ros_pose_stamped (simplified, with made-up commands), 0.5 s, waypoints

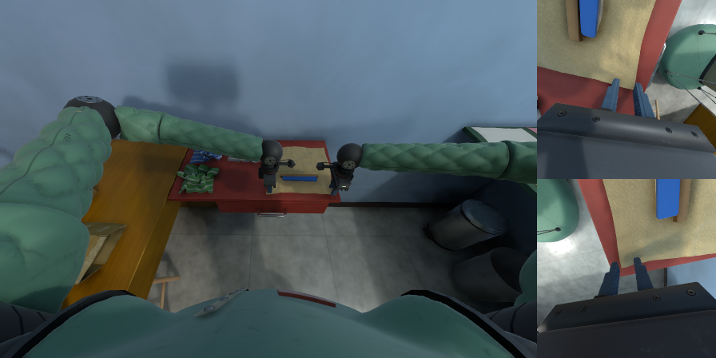R 579 -282 793, 3 0 -100, 100 -1 3, 26. L 592 -8 792, -1 1 -100, -100 2 1, 25. Base. Head 0 52. Camera 138 -3 1433, 61 0 -79, 0 -100 0
right_pose: {position: {x: 0.5792, y: -0.2817, z: 0.7930}, orientation: {x: 0.711, y: 0.703, z: 0.011, w: 0.013}}
right_gripper: {position: 0.0262}
left_pose: {position: {x: 0.5916, y: -0.0076, z: 0.7920}, orientation: {x: 0.701, y: -0.713, z: -0.005, w: 0.000}}
left_gripper: {position: 0.0250}
base: {forward: 0.0000, left: 0.0000, turn_left: 0.000}
head: {pan: -0.001, tilt: 0.900}

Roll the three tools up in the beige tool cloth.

right_pose: {position: {x: 0.5794, y: -0.2826, z: 0.7763}, orientation: {x: 0.711, y: 0.703, z: 0.015, w: 0.018}}
left_pose: {position: {x: 0.5923, y: -0.0078, z: 0.7757}, orientation: {x: 0.701, y: -0.713, z: -0.004, w: 0.000}}
base: {forward: 0.0000, left: 0.0001, turn_left: 0.000}
head: {pan: 0.001, tilt: 0.899}
